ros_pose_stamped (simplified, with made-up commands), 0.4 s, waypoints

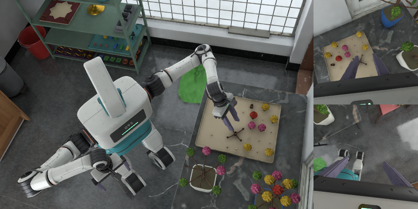R 300 -199 329, 0 0 -100, 0 -100 0, 128. L 447 414 240, 43 12 -89, 29 -96 1, 51. Base. Camera 865 -186 1671, -47 23 -85, 63 76 -14
right_pose: {position: {x: 0.3001, y: -0.1993, z: 0.3288}, orientation: {x: -1.000, y: 0.000, z: 0.000, w: 0.001}}
right_gripper: {position: 0.1280}
left_pose: {position: {x: 0.4472, y: 0.4143, z: 0.2400}, orientation: {x: -0.962, y: -0.145, z: -0.229, w: 0.027}}
left_gripper: {position: 0.0506}
base: {forward: 0.0000, left: 0.0000, turn_left: 0.000}

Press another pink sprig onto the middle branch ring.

right_pose: {position: {x: 0.3002, y: -0.1993, z: 0.3287}, orientation: {x: -1.000, y: 0.000, z: 0.000, w: 0.001}}
left_pose: {position: {x: 0.4631, y: 0.5329, z: 0.1497}, orientation: {x: -0.959, y: -0.180, z: -0.214, w: 0.042}}
base: {forward: -0.0002, left: 0.0000, turn_left: 0.000}
